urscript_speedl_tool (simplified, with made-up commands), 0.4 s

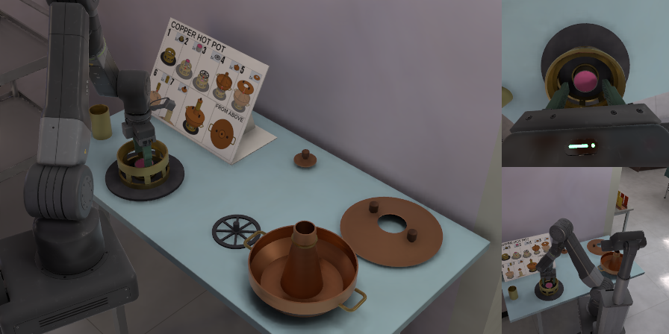R -296 1186 1580, 0 100 0, 46 0 -89, 64. Base. Camera 1262, 0 61 79, 100 0 0

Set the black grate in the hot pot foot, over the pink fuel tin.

speedl(in_tool([0.022, 0.061, -0.182, 0.00, 0.00, 0.00]), a=5)
rq_move(171)
set_base([0.000, 0.000, 0.000])
